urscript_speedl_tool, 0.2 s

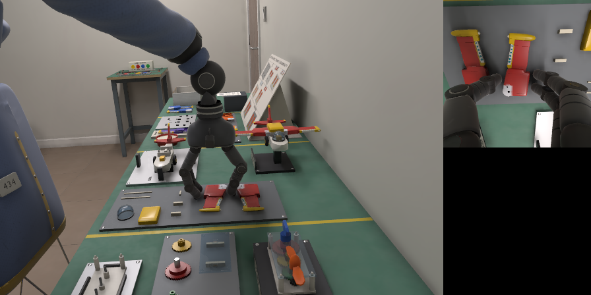R -41 376 824, -1 100 0, -100 -2 7, 60, tips 0 -42 176, 15 41 178, -15 41 178. Base. Camera 398, -2 32 95, 100 6 0

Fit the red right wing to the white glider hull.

speedl(in_tool([-0.001, -0.002, 0.000, 0.00, 0.00, 0.00]), a=5)
rq_move(156)
set_thumb([0.000, 0.009, -0.002])
set_index([0.000, -0.010, 0.000])
set_middle([0.000, -0.010, 0.000])
set_base([0.000, 0.000, 0.00])
